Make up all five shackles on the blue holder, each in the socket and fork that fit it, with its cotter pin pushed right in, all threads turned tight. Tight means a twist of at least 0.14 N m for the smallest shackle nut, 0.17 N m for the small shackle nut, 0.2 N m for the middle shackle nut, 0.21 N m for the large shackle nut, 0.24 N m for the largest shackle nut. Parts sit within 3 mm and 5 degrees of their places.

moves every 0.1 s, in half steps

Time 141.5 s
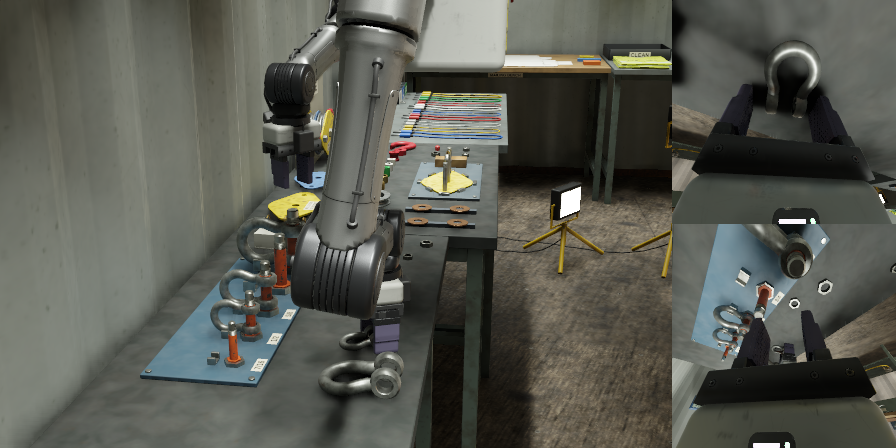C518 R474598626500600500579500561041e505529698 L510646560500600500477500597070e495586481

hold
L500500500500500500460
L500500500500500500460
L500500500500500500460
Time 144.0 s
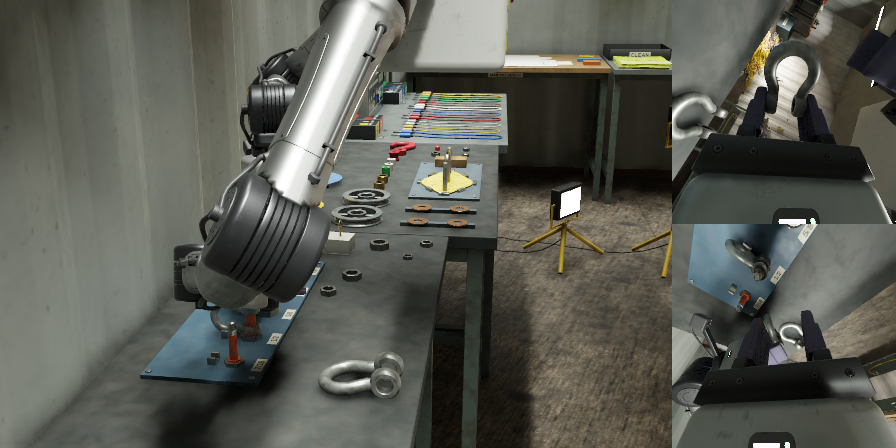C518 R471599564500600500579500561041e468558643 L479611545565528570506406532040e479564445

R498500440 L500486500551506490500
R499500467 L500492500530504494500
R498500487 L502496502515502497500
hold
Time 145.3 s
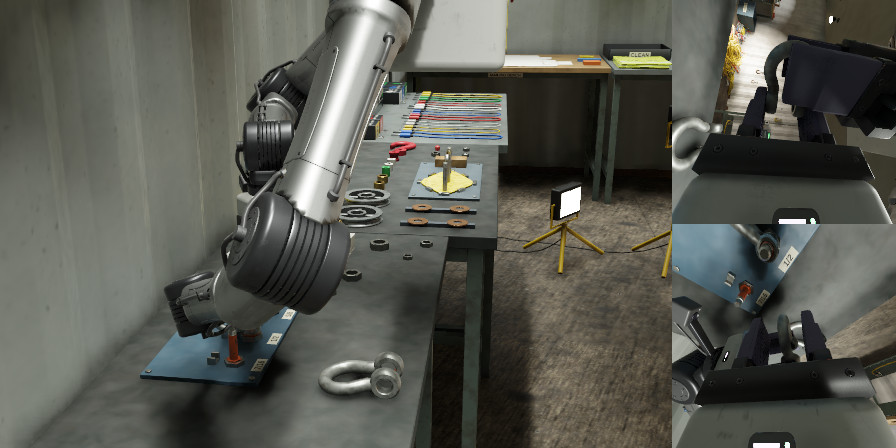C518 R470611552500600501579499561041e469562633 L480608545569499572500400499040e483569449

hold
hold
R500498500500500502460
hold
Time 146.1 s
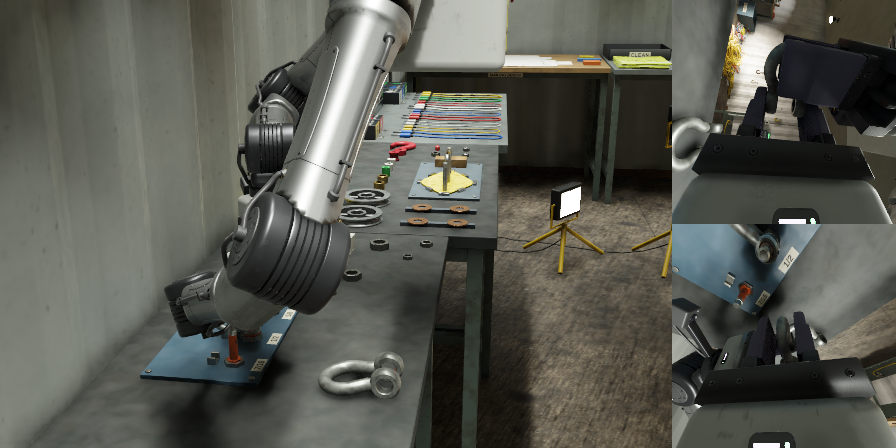C518 R470611552499600501579500561025e470562633 L480608545569499572500400499040e483569449

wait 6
L500500500500500500518
hold
hold
hold
hold
hold
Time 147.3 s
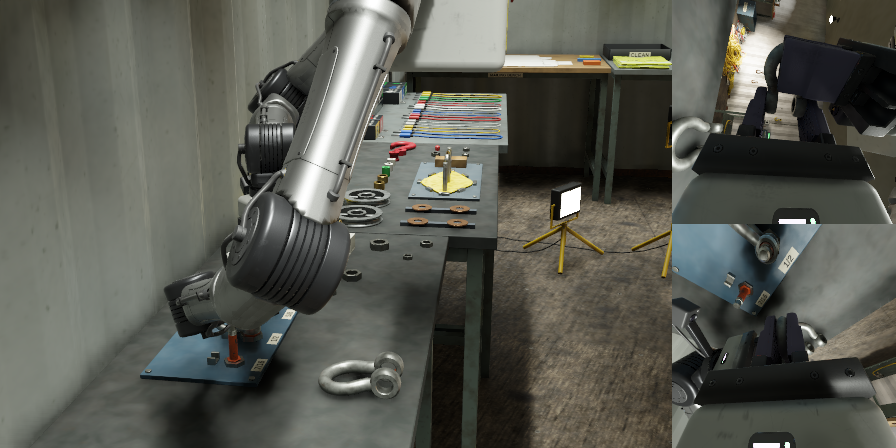C518 R470611552499600501579500561011e470562633 L479608545570499572500400499040e483569449

hold
hold
hold
hold
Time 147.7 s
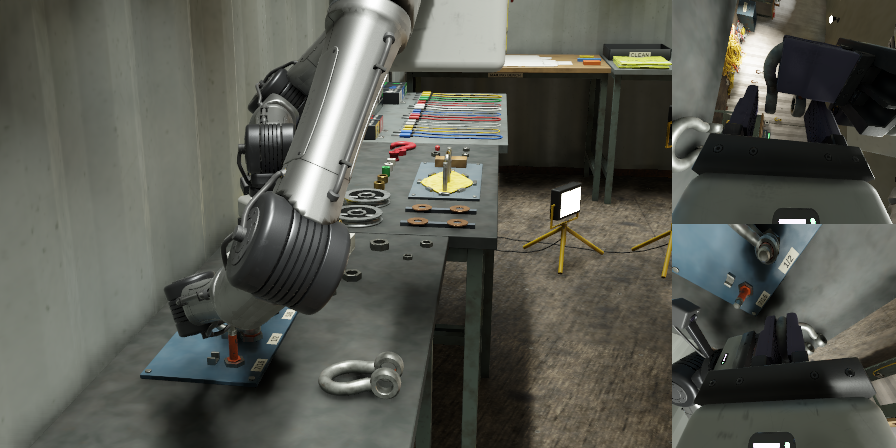C518 R470611552499600501579500561011e470562633 L480608545570499572500400499058e483569449

L488500487
L470500467
L455500442489500504500
L453504419471500512500
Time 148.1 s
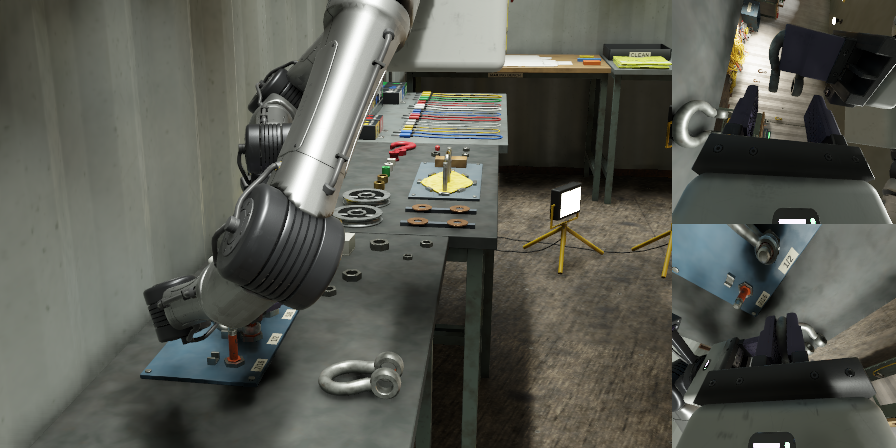C518 R470611552499600501579500561011e470562633 L473608536570505572502400505058e481566446

R491502496500494500500 L463506401449496522500
R478508489500484500500 L478506387426492532500
R453516480498464498500 L488506379414488540500
R425526468498440498500 L488504377414482544500
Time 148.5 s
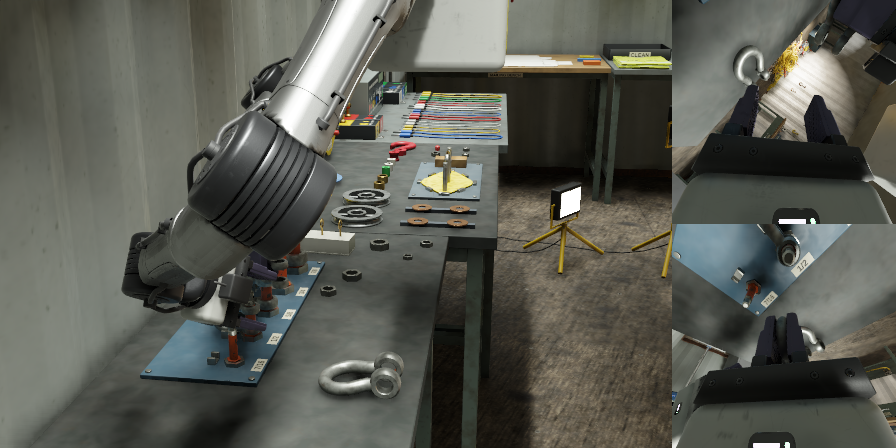C518 R463614549500600500566500575011e467560631 L468610512557557559523420556058e479545427

R403532464498426500500e448454453 L488504379415476546500
R398534461498422502500e452454443 L486502377419472547500
R417532469500436502500e470468449 L485500383427470548500
R455532483500464502500e490490467 L486496391435472548500
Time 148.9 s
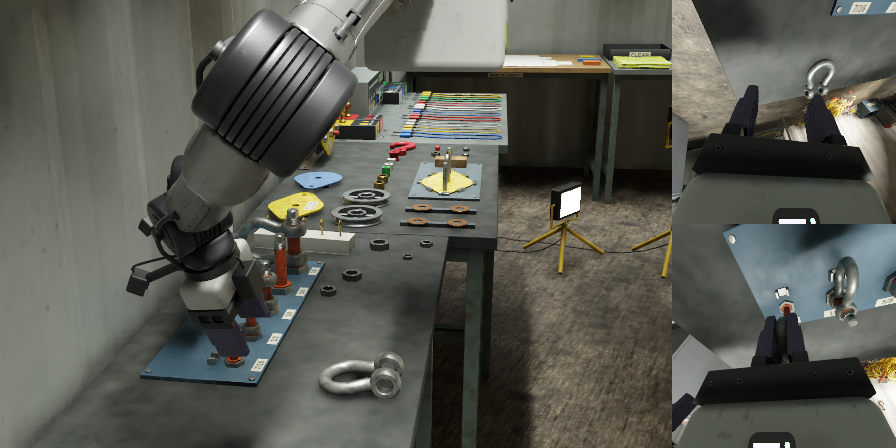C518 R445621542500600500523500597011e458552620 L465609487521595522526472593058e484524415

R487528495 L488496410446476542500
R500514502500498500500 L490498439463482531500
L493498464480488518500
L497500485492496509500
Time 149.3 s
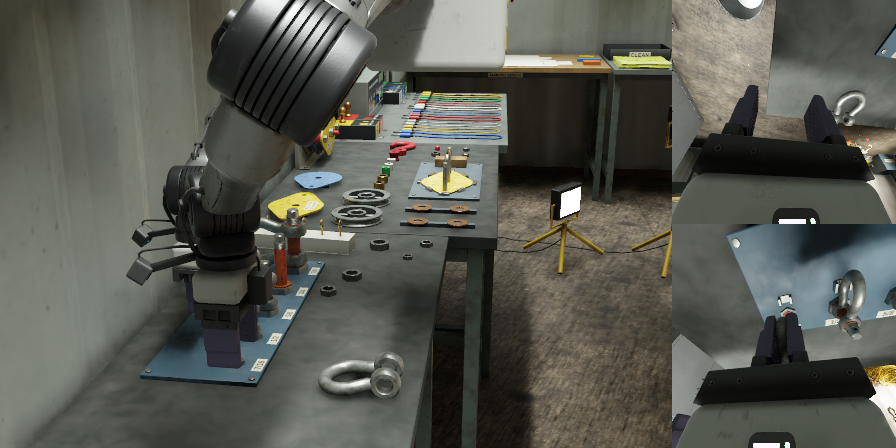C518 R444624542499600500521500598011e459553618 L464609476501600502518498598058e488517412

R502500500 L499500496
hold
hold
hold
R502506500
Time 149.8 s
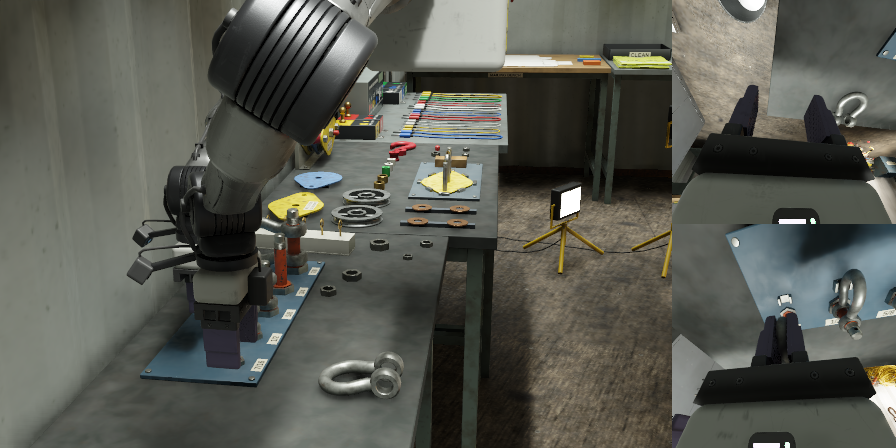C518 R444624542499600500521500598011e459553619 L464609475500600501518499598058e488517411

R504514501
R504524501
R502530500
R502538500
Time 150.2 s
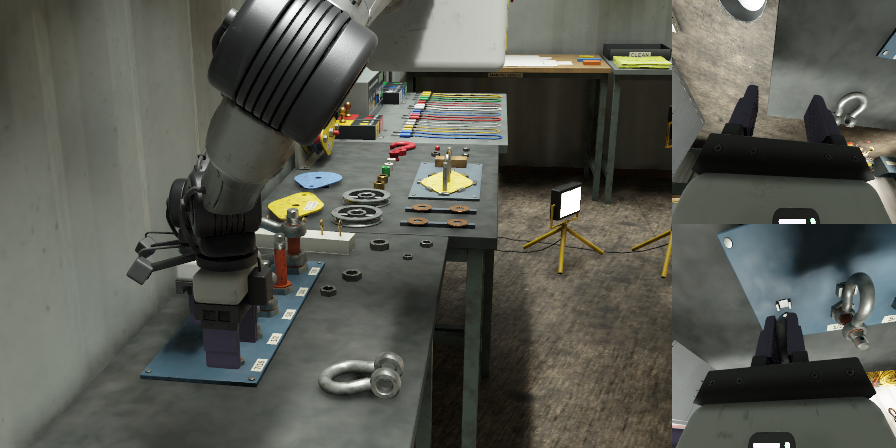C518 R445630542499600500521500598011e460555618 L464609475500600501518499598058e488517411

R500542500
R500546500
R500544500
R500532500
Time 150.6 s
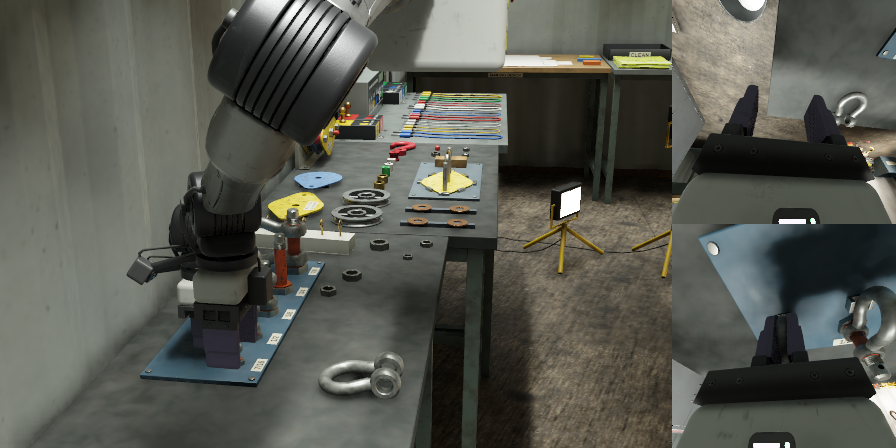C518 R445639542500600500521500598011e464559615 L464609475500600501518499598058e488517412

R500520500
Re499498496
hold
hold
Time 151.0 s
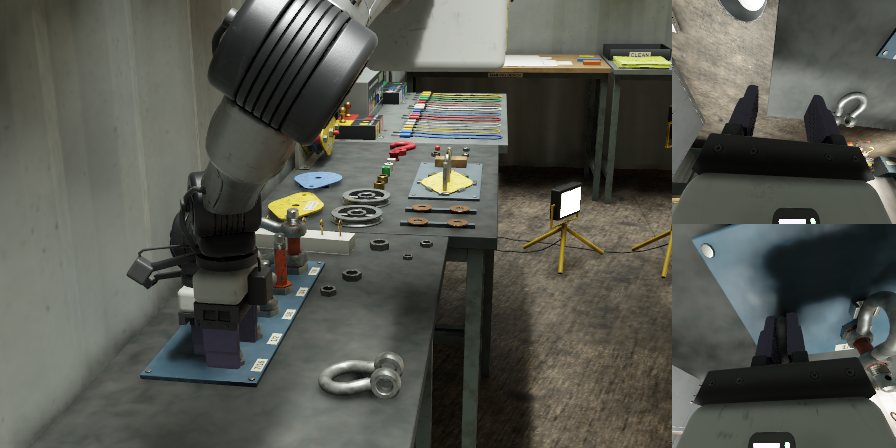C518 R445641542499600500521500598011e464559613 L464609475500600501518499598058e488517412

R500500500
R500500500500500500522
hold
hold
hold
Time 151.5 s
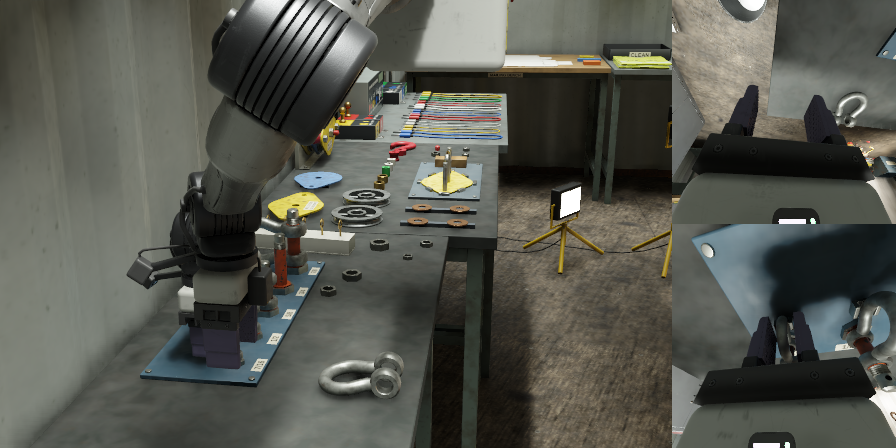C518 R445641542499600500521500598029e464559613 L464609475500600501518499598058e488517412

hold
hold
R500494500 L502500502498500500536
R500466500 L510504510
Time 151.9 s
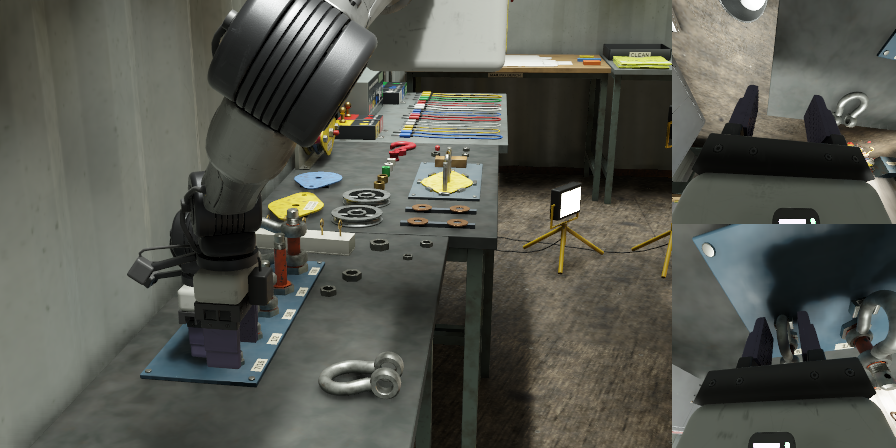C518 R445640542499600500521500598033e464559614 L464609475500600500518500598059e488517412

R501436506500502500516 L525510526
R507420534500510500500e475470560 L549520549500498500500
R519418567500518498500e482470590 L570528569
R527424595500526498500e497474614 L583532584
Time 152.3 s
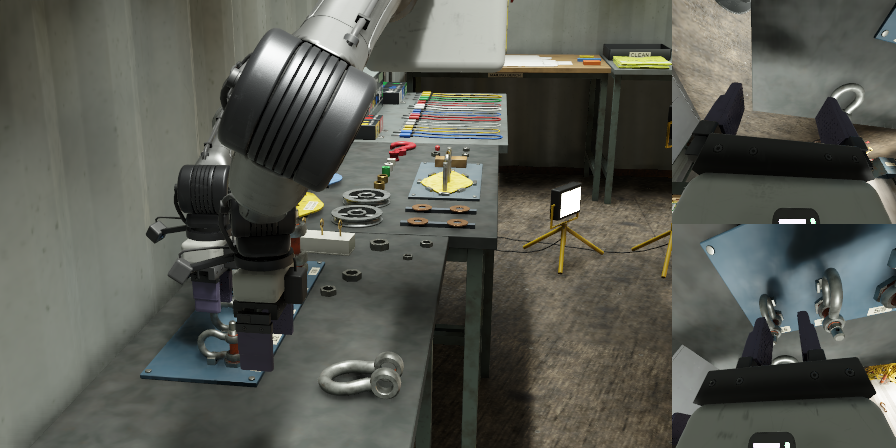C518 R447623551500600500529500596038e460554626 L475613487500600500517500599094e488527414

R531430608500532500500e512476623 L588532587
R532434615500536500500e523474625 L592532590500498500500
R531434617500536498500e532470623 L590534590e526604561
R533432617500536498500e539464620 L590534588
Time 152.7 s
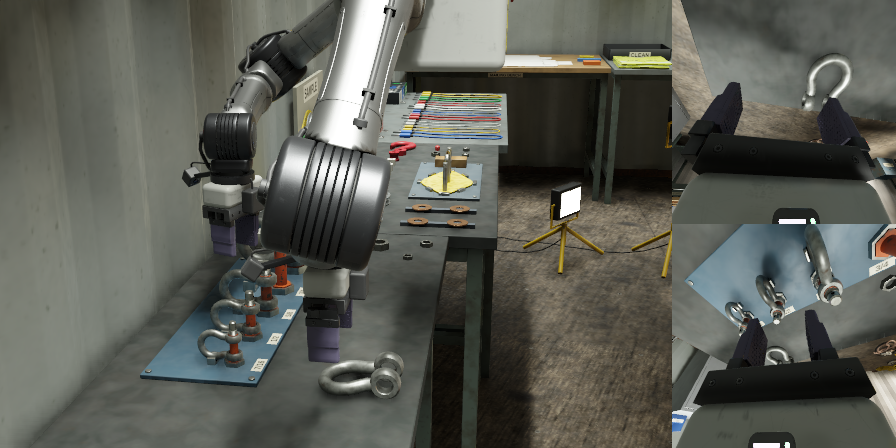C518 R453610572499600499549501587049e464548651 L492619503500600500516500599094e493549425

R533432617500536498500 L587532585
R534434615500534500500 L577528575500498498500
R532436613502534500500 L561522561
R527442597502530498500e559452592 L541516541
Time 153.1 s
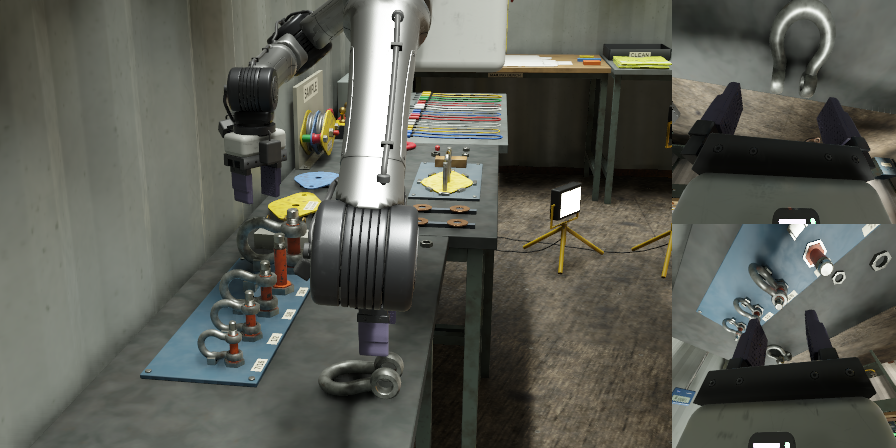C518 R461595598499600500571501570049e476540675 L509626520500600500515500599094e502566439

R524452582500526498500e552452574 L527510526
R515468556500518500500 L512504511
R511480535500510500500
R503490515
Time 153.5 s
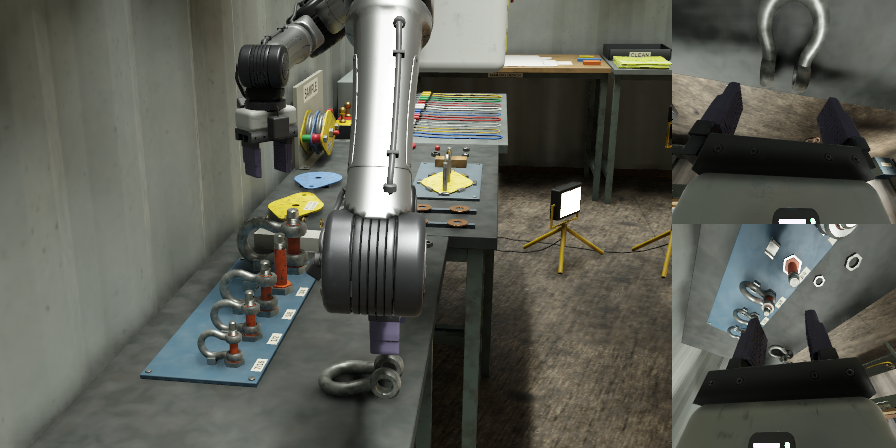C518 R464588609499600500579501561049e485532687 L512627522500600500515500599094e504569442

hold
hold
hold
L498528500
L496556501500498500500
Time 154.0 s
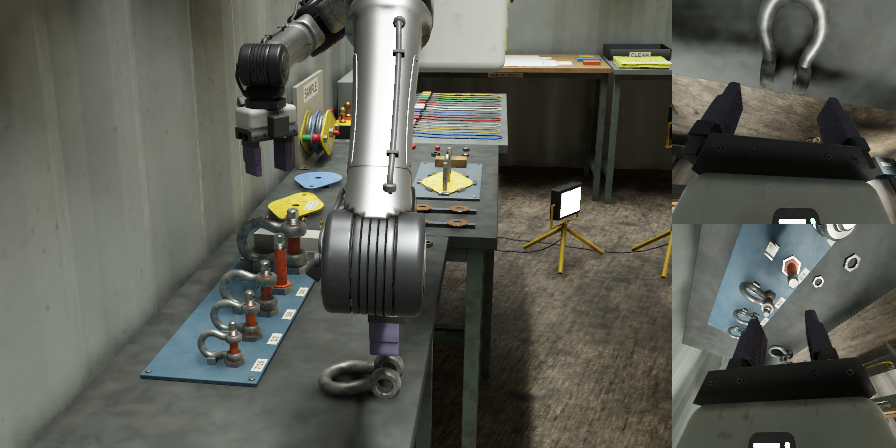C518 R464588609500600500579501562049e486532688 L512629522500600500515500599094e504569442

L496572501e497510514
L498570500e497510516
R500500500500502500500 L498558500e499508514
L500540500e502508511
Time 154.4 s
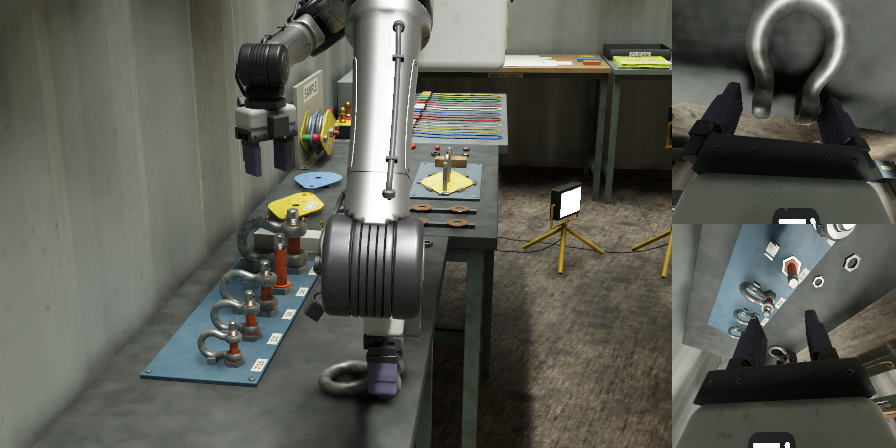C518 R464588609500600500579500561049e486532687 L511643523500600500515500599094e504571445

L500520500
hold
L500500500
L500500500500500500460
L500500500500500500460
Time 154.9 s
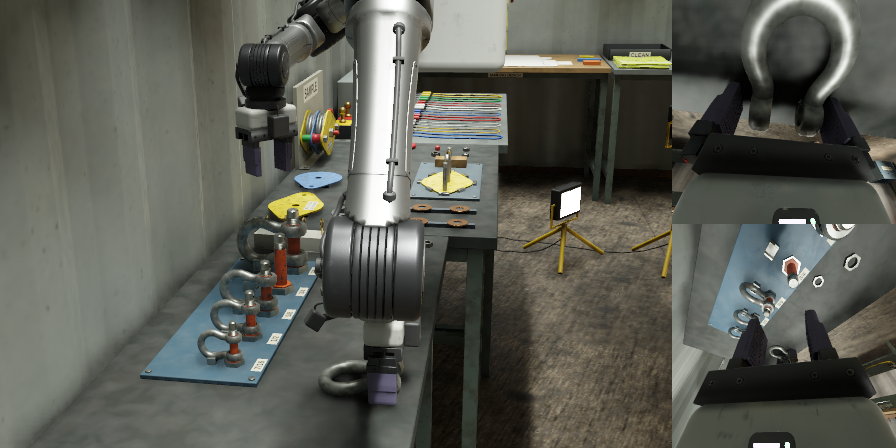C518 R464588609500600500579500561049e486532688 L511646522500600500515500599094e504572446

L500500500500500500460
hold
L500500500500500500460
L500500500500500500460
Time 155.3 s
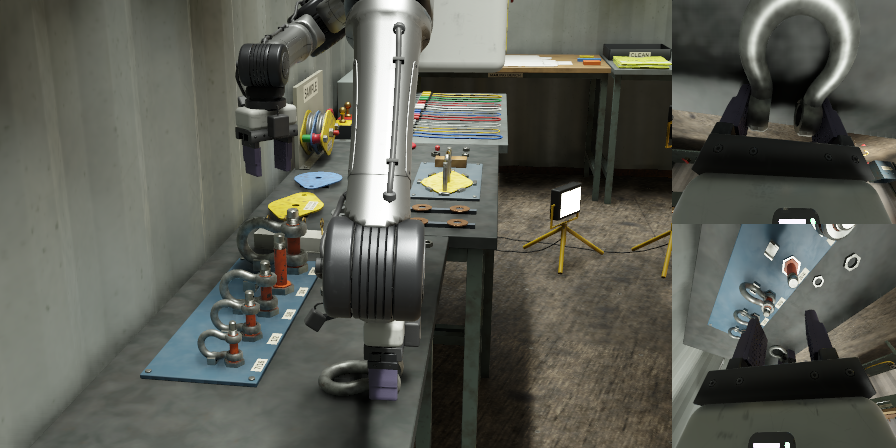C518 R464588609500600500579500561049e486532688 L511646522500600500515500599070e504572446

L500500500500500500460
L500500500500500500490
L500500500500500500490
L500500500500500500490
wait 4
L489474516502500500500
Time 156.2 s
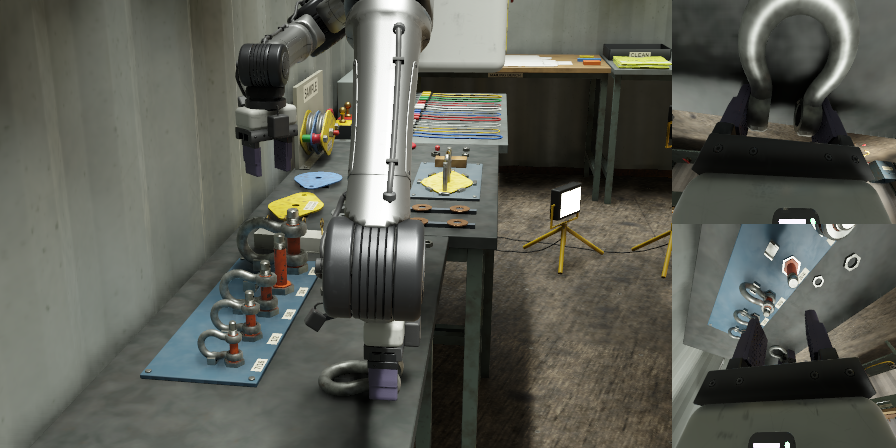C518 R464588609500600500579500561049e486532688 L511645523500600500515500599069e504572446

L476448538506502499500
L453430572511502496500
L440422596513504495500e452526554
L433422609513506495500e443530570
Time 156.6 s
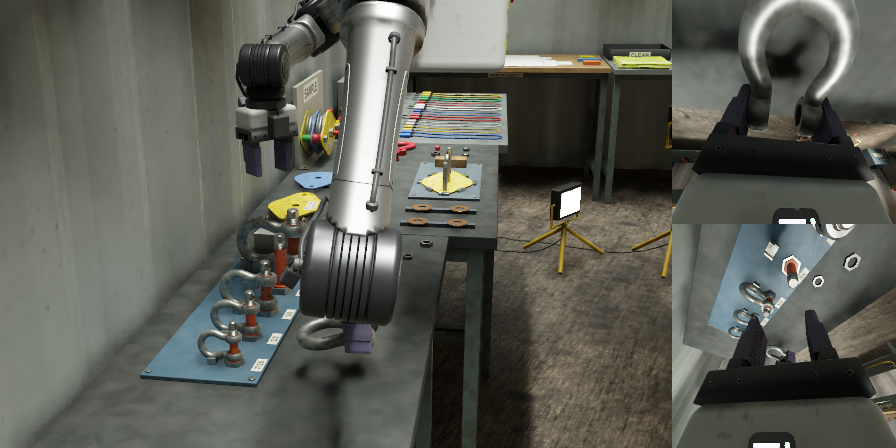C518 R464588609500600500579500561049e486532688 L501631539504600507517492598069e498575452

L430424610515506495500e443528578
L433428607515504495500e444524583
L434428605516506493500
L444436593523510488500
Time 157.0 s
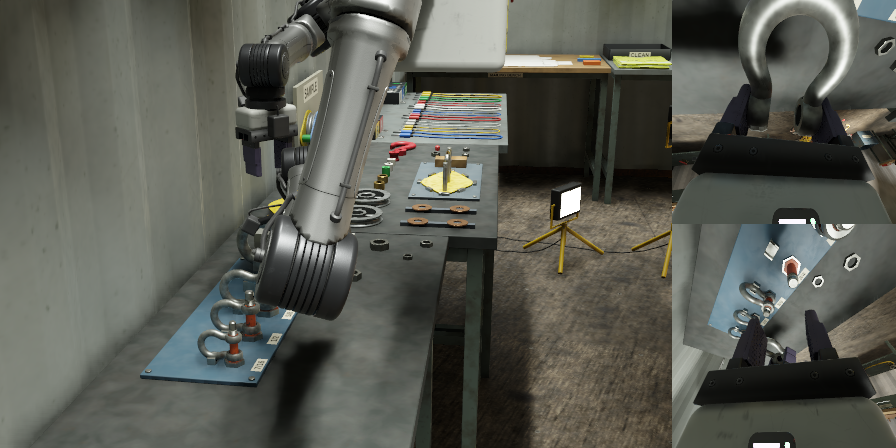C518 R464588609500600500579500561049e486532687 L487617561512598518521480596069e486580469

L456446577530514482500
L475460550542520472500
R500500498 L492472531557526463500
R508500483 L503478515566528458500
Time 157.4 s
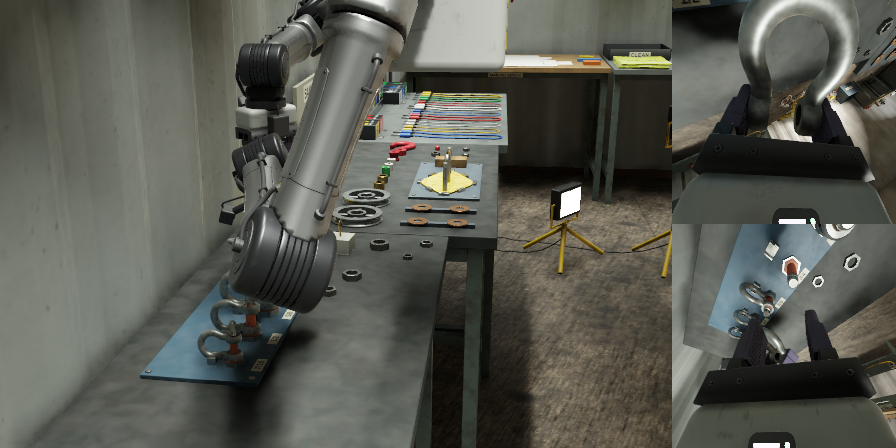C518 R464588609500600500579500561049e486532687 L484609571539581544526444579069e480579472

R513500464 L504480511570526459500
R524500433 L502478509575522462500
R535500409 L500478508577518465500
R538500402 L499478504574512466500
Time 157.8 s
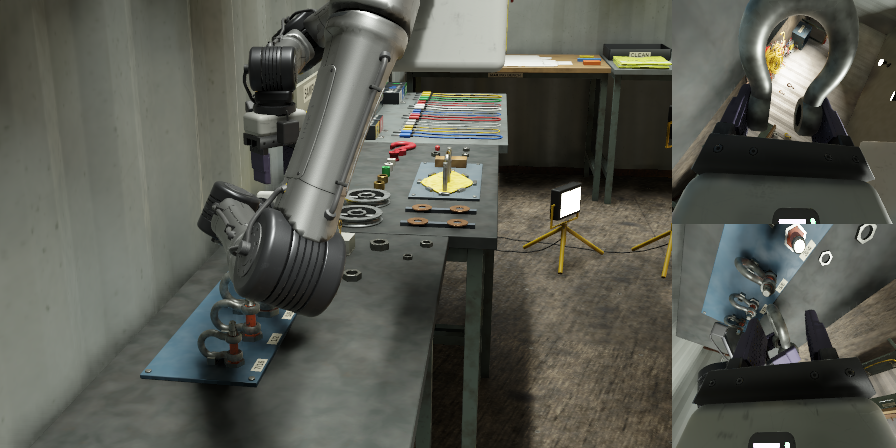C518 R470588594500600500579501561049e478539678 L484605574565535567515407533069e482578467

R534500415e453542419 L499478504570508469500
R522500441 L499484504553504478500
R513500464 L499488504533502486500
R506500483 L500492502518502493500
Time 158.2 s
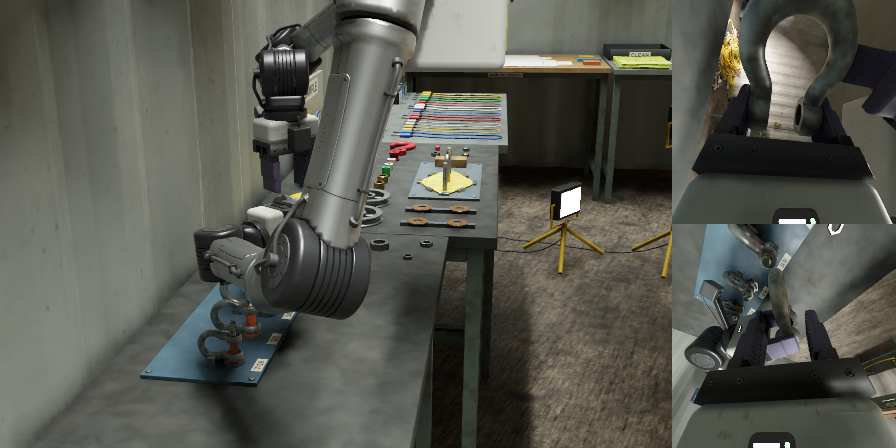C518 R474588583499600500579500561049e471546664 L484602574570502571501400502069e489581471

hold
L500498500502500500500
hold
hold
R498530498
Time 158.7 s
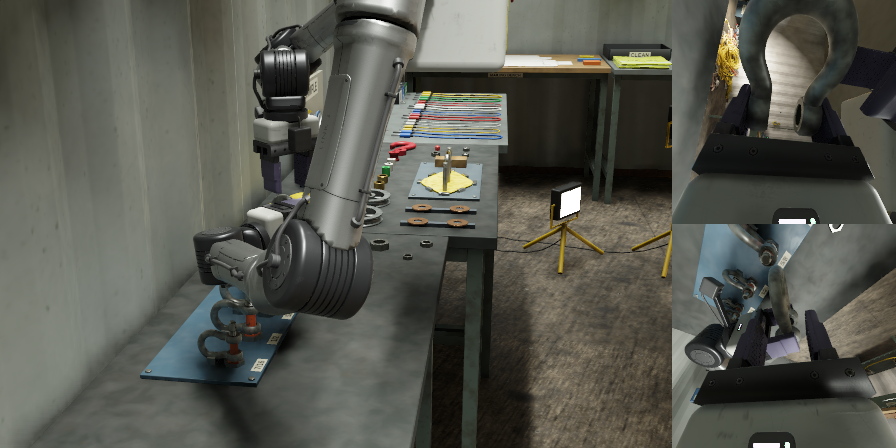C518 R474588582500600500579500561049e471546664 L484602574570500571500400500069e489582472

R497560493500502500500
R499562494
R500546498500502500500
R500524502
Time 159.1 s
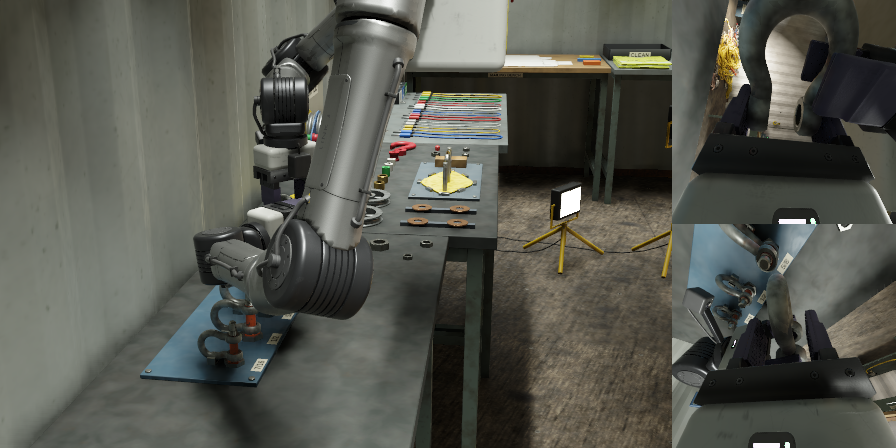C518 R474598581500600500580500560049e475551663 L484602574570500571500400500069e489582472

R500508500
R498500500
R498500500500500500460
R500500500500500500460
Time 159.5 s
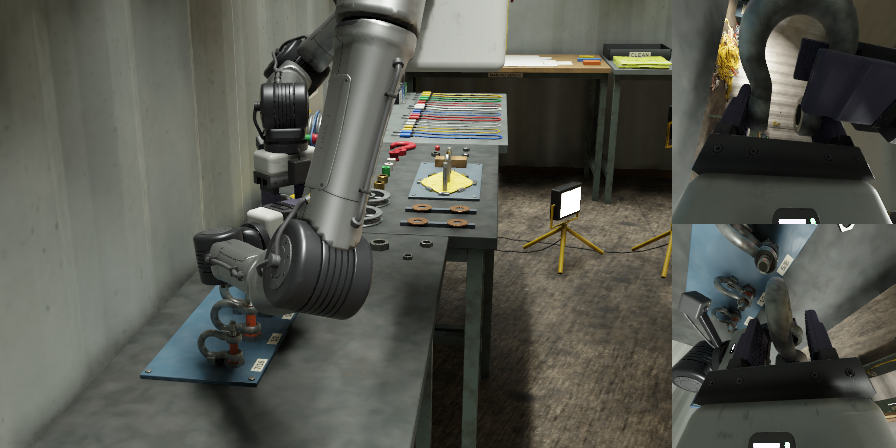C518 R474601581500600500580500560048e475552663 L484602574570500571500400500069e489582472

R500500500500500500460e494494499
R500500500500500500460
R500500502500500500465
hold
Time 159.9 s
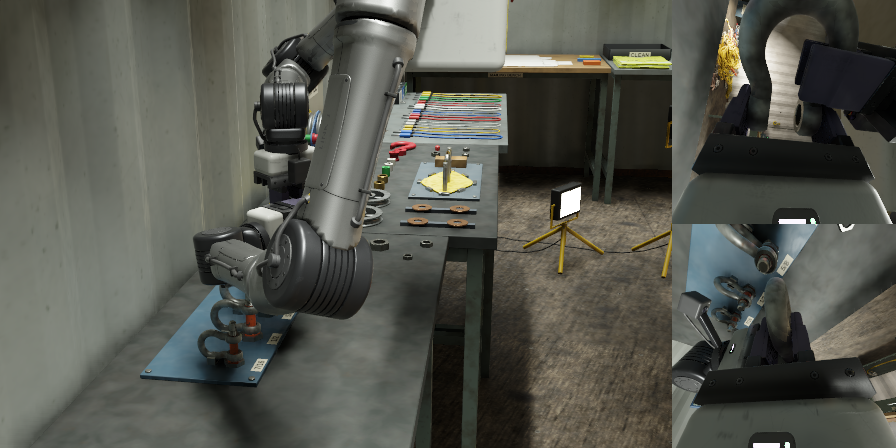C518 R474601581500600500580500560019e474551663 L484602574570500571500400500069e489582472

R500500500
L500498502504498501500
hold
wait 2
L500498500500500500518
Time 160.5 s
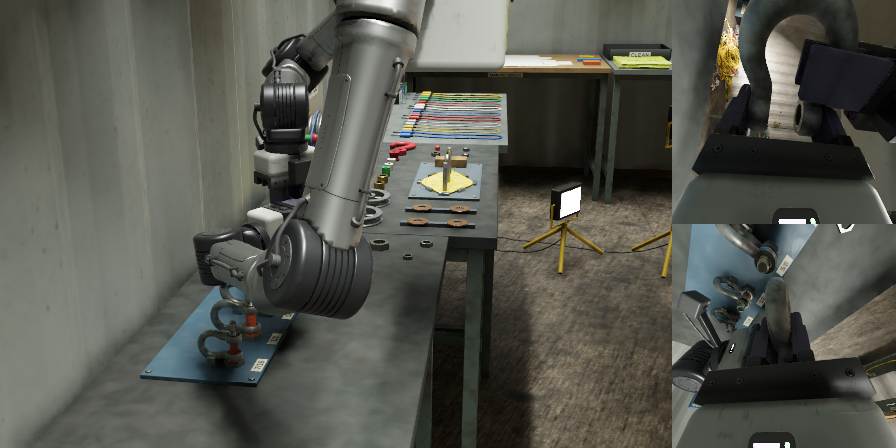C518 R474601581500600500580500560019e474551663 L484602574570500571500400499069e489582472

hold
hold
L500500502
hold
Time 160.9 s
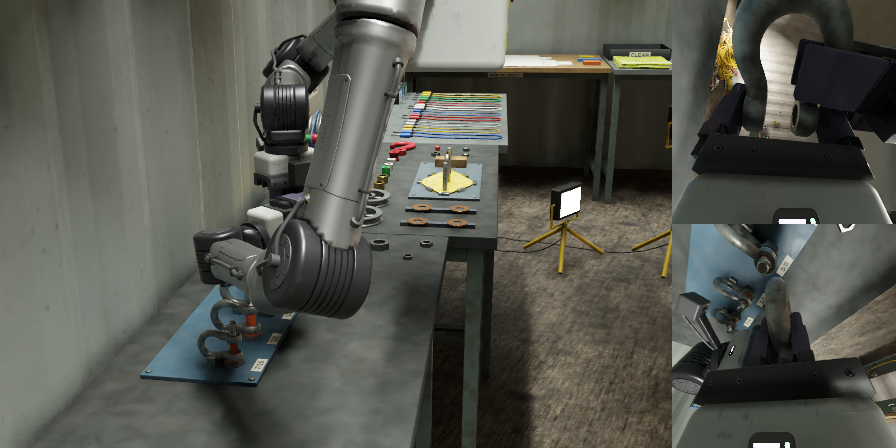C518 R474601581500600500580500560019e475551663 L484602574570500571500400499087e489582472

hold
L488500487
L470500467
R492494509500494500500 L457502452489500506500
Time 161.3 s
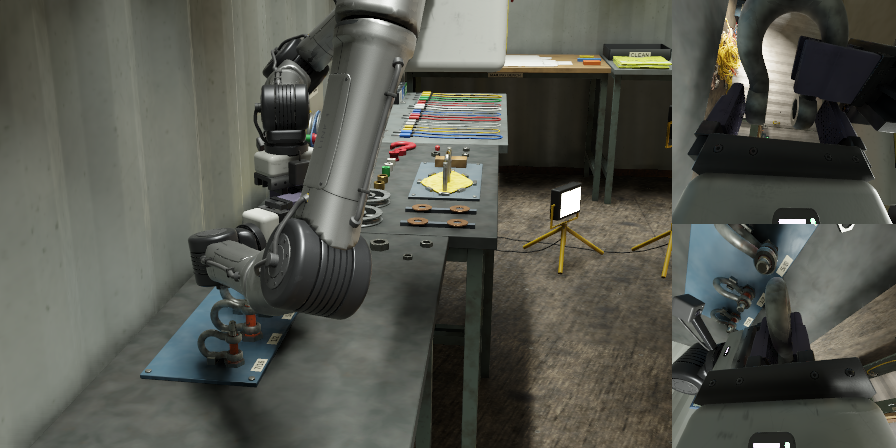C518 R474601581500600500580500560019e474551663 L481602572570499571500400499087e488581470

R482496527500482500500 L458504445471498512500
R466498558500462500500 L472504449449496522500
R449500592500440500500 L490506457428492532500e456452434
R433498617500426500500 L501506464414488540500e454452448
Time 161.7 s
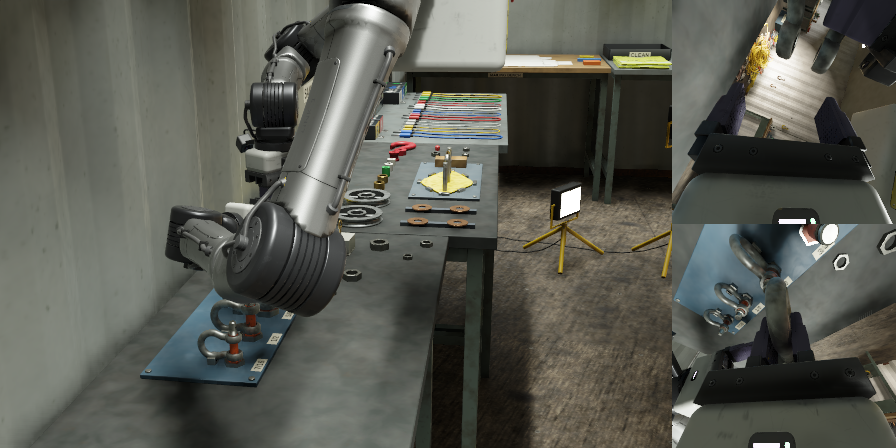C518 R468602592499600500562500579019e475542673 L476603561566535567515407534087e480573458

R427498628500420500500 L503506464412482543500e457462469
R440506604500432500500 L502504462415476546500e465480493
R465520560500460500500 L498502459418470551500e476500518
R489522522500482500500 L498500459424468552500
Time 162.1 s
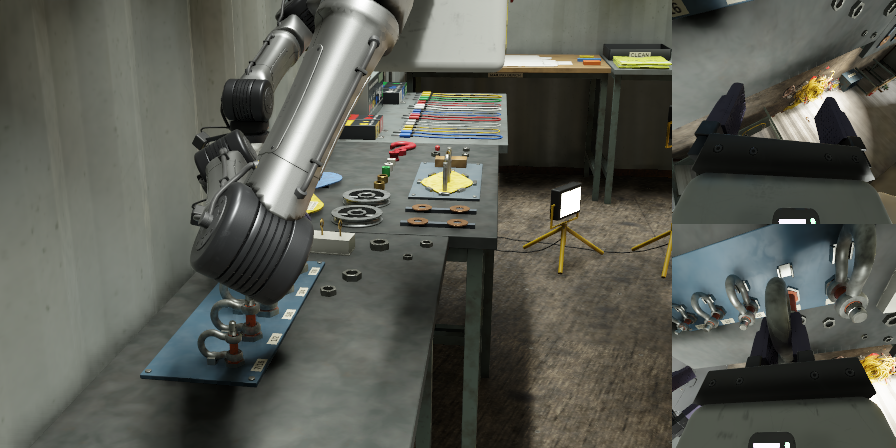C518 R456604613499600500521500598019e480528686 L476604553536586536529453583087e473568455

L495498462433468550500
L496496471448474543500
L498496479465482530500
L500498488480490516500
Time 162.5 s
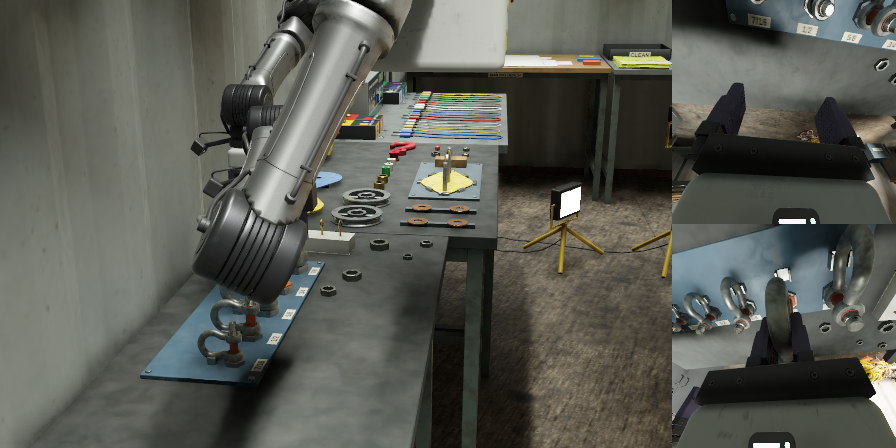C518 R455606614499600500518500598019e481529686 L476603546503600504519496598087e472572464

hold
hold
hold
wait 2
R498492500 L500502502
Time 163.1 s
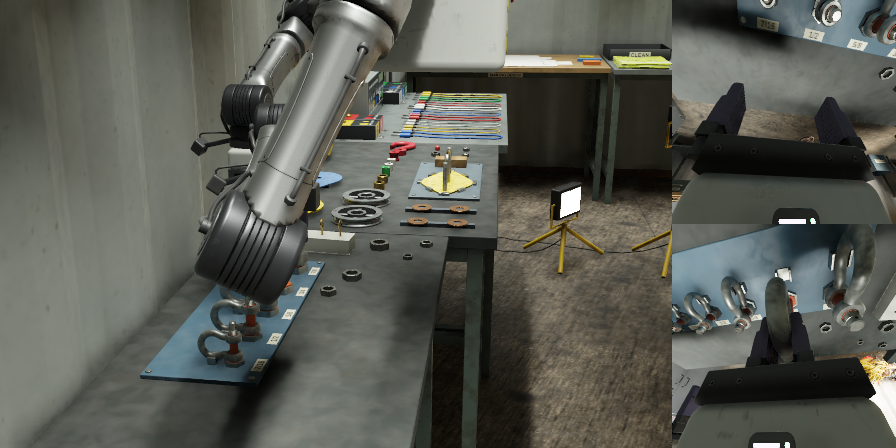C518 R455606614499600500518500598019e481529686 L476603546500600501518499598087e472573465

hold
L500500502
hold
hold
R502504502
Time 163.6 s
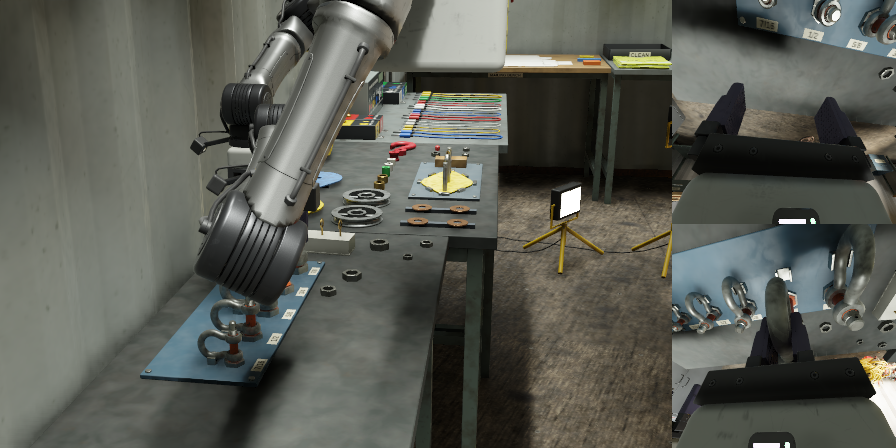C518 R455605614499600500518500598019e481529686 L476603546500600501518499598087e472573466

R502512502
R502518502500500498500
R500522500
R500530500
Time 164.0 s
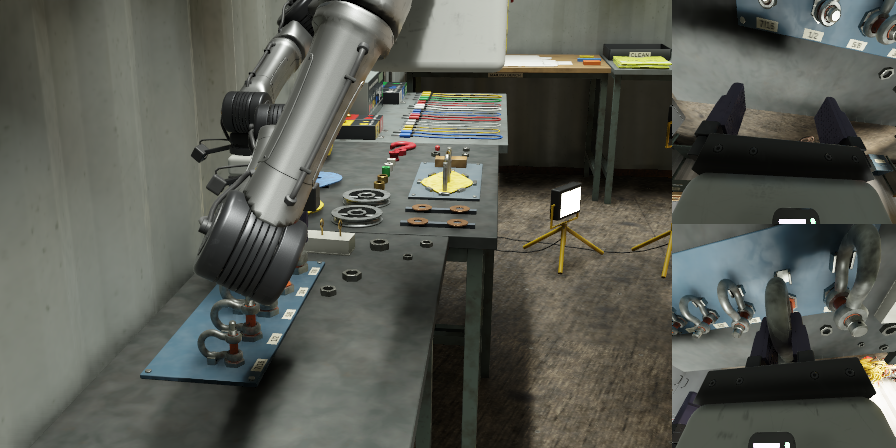C518 R455610614499600500518500598019e481531685 L476603546500600501518499598087e472573466

R502538500
R500542500
R500542500e497516487
R500542500
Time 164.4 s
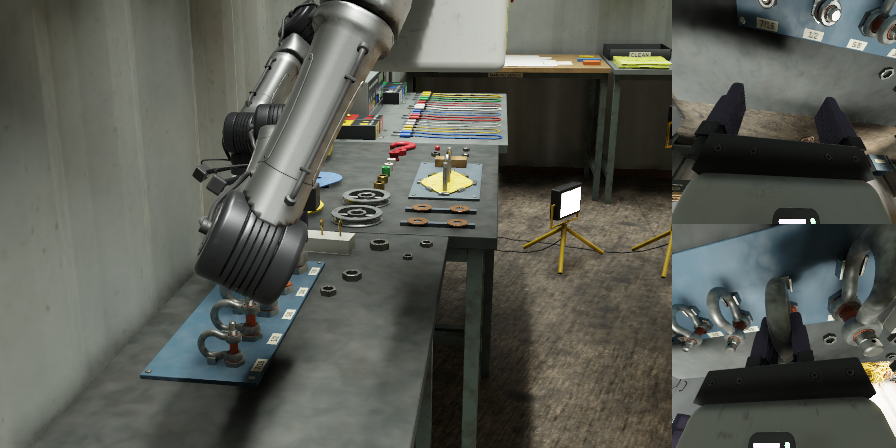C518 R456619614500600500518500598019e481535682 L476603546500600501518499598087e472573466

R500540502
R500538500
R500536500
R500526500
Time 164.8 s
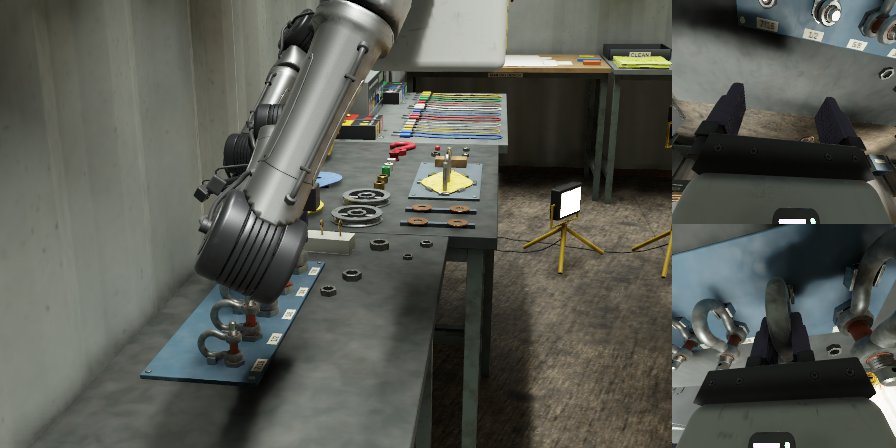C518 R455629614499600500518500598019e481540679 L476603546500600501518499598087e472573466

R502516500
hold
hold
hold
R500496502500500500522
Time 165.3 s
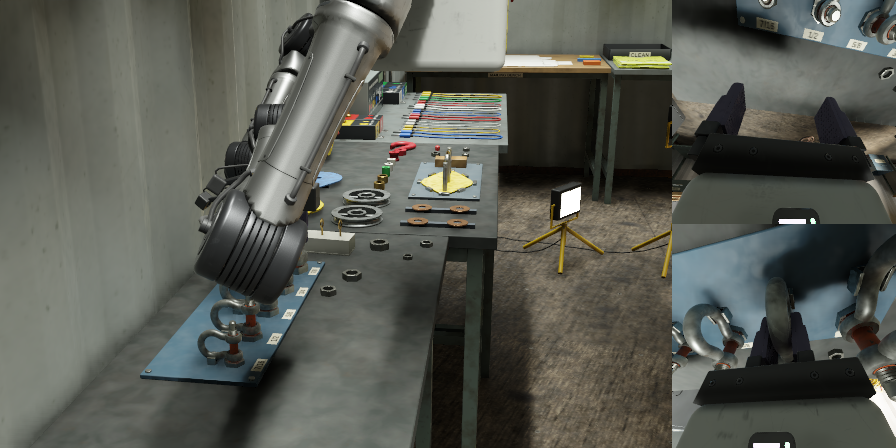C518 R456631614499600500518500598019e481542679 L476603546500600501518499598087e472573466

hold
hold
hold
hold
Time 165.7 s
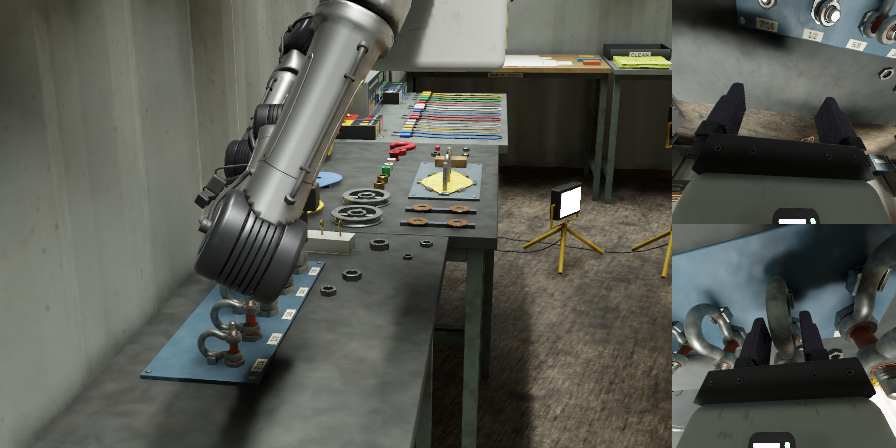C518 R456631614499600500518500598041e482541679 L476603546500600501518499598087e472572466

hold
R500488500 L496500491
R500470500 L491500474
R502440500e496466520 L481500441
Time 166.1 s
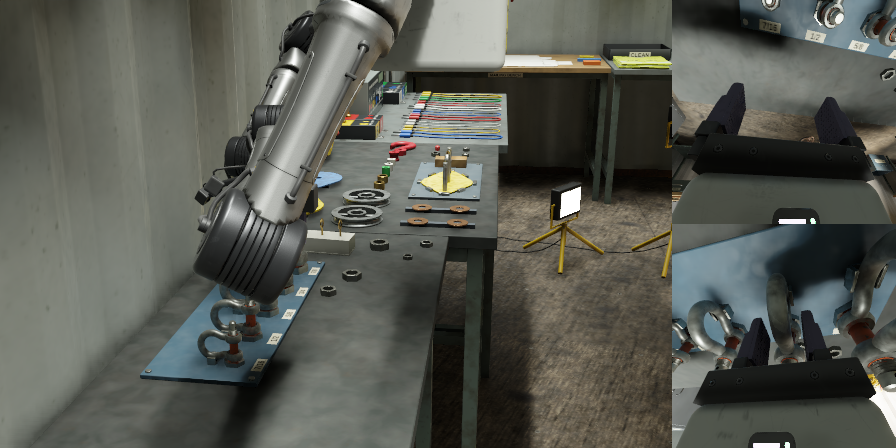C518 R456628614499600500518500598041e482540680 L475603544500600501518499598087e472571463

R505410503e498450530 L470500406
R516402509500496500504e508446538 L459500379
R535416519500492498500 L455500368
R555442532500488498500 L456500366
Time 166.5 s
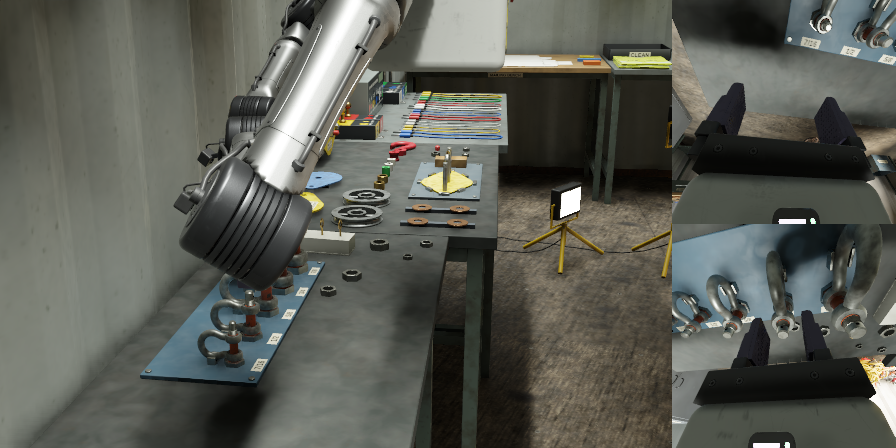C518 R459609616499600500515500599045e484530687 L467603520500600501518499598087e474556439

R573470542500484500500 L456498366
R591500553500480500500 L458500367
R608524561500478498500 L458500365
R615536566500476498500e593484544 L459500373
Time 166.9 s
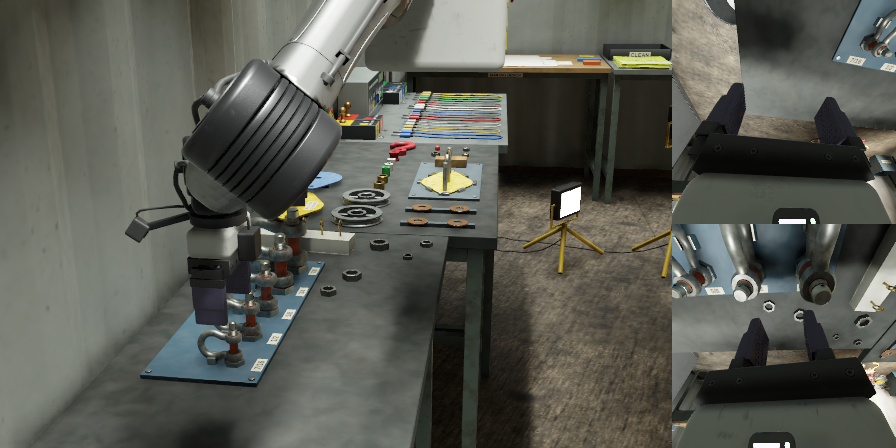C518 R478607627499600500502500600045e499525697 L458603492500600501518499598087e482530418

R617540567500476500500e594480538 L463500390
R618542571500474500500 L472500417
R620542570500474498500e609480526 L483500445
R619542569500474498500e604478519 L490500471
